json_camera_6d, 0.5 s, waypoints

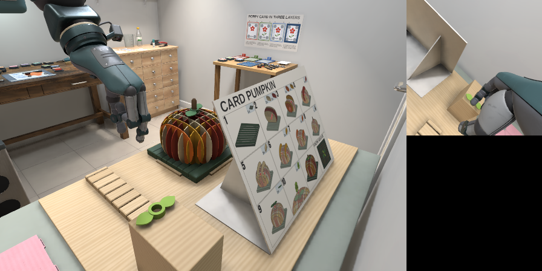R -125 -9 392, 0 88 47, 78 30 -55, 22, tips 15 21 125, 15 72 125, 6 43 74. Base. Camera 1246, 1 -88 -47
{"arm": {"position": [-0.125, -0.009, 0.392], "rotation": [0.627, -0.365, 0.689, 0.779, 0.299, -0.551], "gripper": 0.022, "thumb": [0.015, 0.021, 0.125], "index": [0.015, 0.072, 0.125], "middle": [0.006, 0.043, 0.074]}, "base": [0.000, 0.000, 0.000]}

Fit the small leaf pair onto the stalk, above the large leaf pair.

{"arm": {"position": [-0.124, -0.010, 0.393], "rotation": [0.626, -0.360, 0.691, 0.779, 0.293, -0.554], "gripper": 0.022, "thumb": [0.015, 0.020, 0.125], "index": [0.015, 0.072, 0.125], "middle": [0.006, 0.043, 0.074]}, "base": [-0.016, 0.000, 0.006]}
